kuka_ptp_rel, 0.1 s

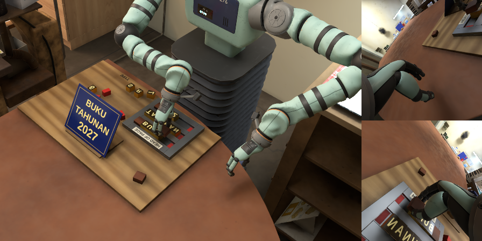R joints 63 10 -67 91 61 -112 117, 439 90 824, -11 0 -99, 99 5 -11, 25, tips 12 20 104, 17 57 105, 3 58 105. L joints 38 97 -66 121 47 -29 63, 409 372 838, 0 0 -100, -97 26 0, 42, tips 13 -12 105, 18 -67 106, 3 -67 106. Torso joints 243. Base. Camera 1137 648 1771, -58 -41 -71, -64 76 9

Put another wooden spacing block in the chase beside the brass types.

R: PTP_REL {A1 -0.10, A2 -1.15, A3 -0.46, A4 -1.88, A5 -0.94, A6 0.57, A7 0.41}
R: GRIP(10.5)
L: GRIP(42.7)
